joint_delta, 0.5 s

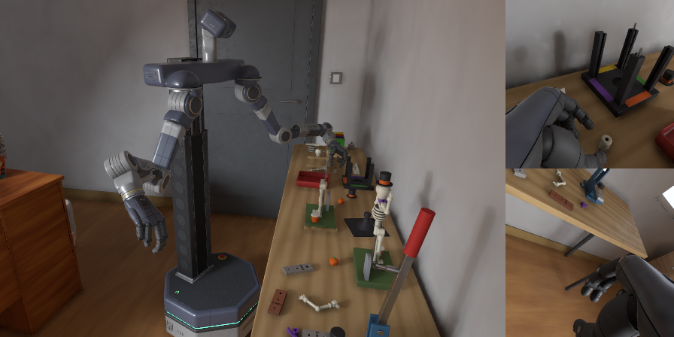R joints 89 38 -26 81 46 -85 -52, 336 -624 116, 5 -12 -99, 99 -9 6, 30, tips 15 24 124, 24 69 125, 6 70 125, -10 40 66, -22 39 60. L joints 62 43 3 41 53 -94 -41, 441 509 41, 9 -69 -72, -99 -13 0, 18, tips 15 -24 125, 16 -70 125, 7 -44 74, -10 -40 66, -22 -39 59. Torso joints 600. Base. Camera 1013 -1157 648, -52 78 -35, 83 55 1

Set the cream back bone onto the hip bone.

Rt500500500i500500500m500500500r500500499l500500499 L482468500513502522492500t500500500i500500500m500500499r500500500l501500499 B500500500
